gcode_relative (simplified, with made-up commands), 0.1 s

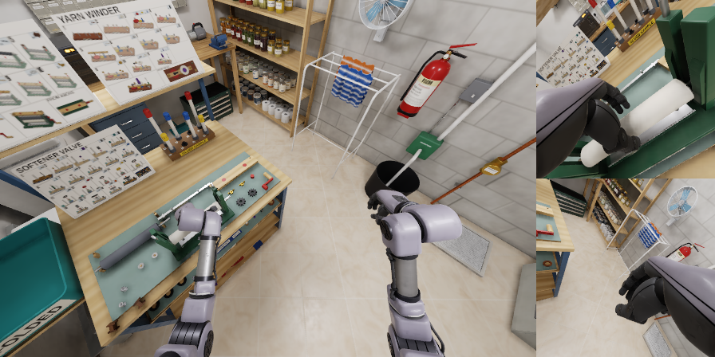R 489 -356 291, 5 -2 -100, 99 -14 5, 16, tips 15 31 124, 22 63 125, 5 62 125, -11 40 66, -27 38 59. L 532 312 114, -3 3 -100, -73 -68 0, 54, tips 15 -13 125, 24 -82 126, 5 -81 126, -11 -40 64, -27 -38 58. Base. Head 0 55. Camera 232 0 852, 57 0 -82, 0 -100 0

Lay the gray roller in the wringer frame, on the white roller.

T2 G91 G1 X-0.1 Y11.6 Z12.0 A0.0 B0.0 C0.0 S52.3
